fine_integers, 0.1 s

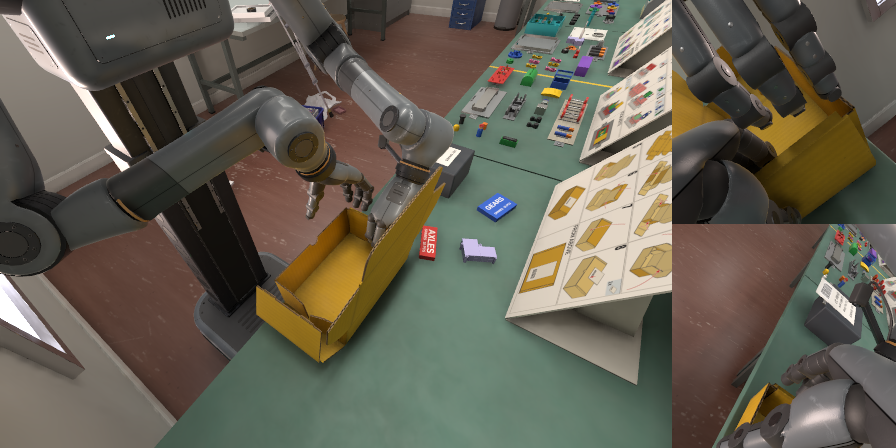R 381 59 917, 4 -16 -99, 9 98 -16, 72, tips 50 15 124, 29 106 123, 6 100 123, -17 98 119. L 459 120 833, 0 -1 -100, 0 100 -1, 11, tips 16 -39 123, 25 -66 124, 6 -67 124, -14 -67 120. Base. Camera 664 -266 1347, -45 51 -73, 80 60 -6
38073,5892,91686,1268,30850,-2479,7158,4990,1493,12438,2902,10555,12325,560,10047,12308,-1721,9798,11920,45858,12041,83317,7,-31412,122,1104,1629,-3892,12287,2523,-6573,12420,560,-6719,12386,-1442,-6743,12042,0,0,0

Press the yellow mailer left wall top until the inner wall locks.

38073,5883,91642,1274,30853,-2480,9600,2390,-1007,12238,2935,10588,12325,560,10658,12514,-1750,10723,12137,45855,12039,83291,1,-31413,124,798,1650,-4087,12233,2505,-6466,12354,560,-6723,12382,-1434,-6751,12039,5,0,1
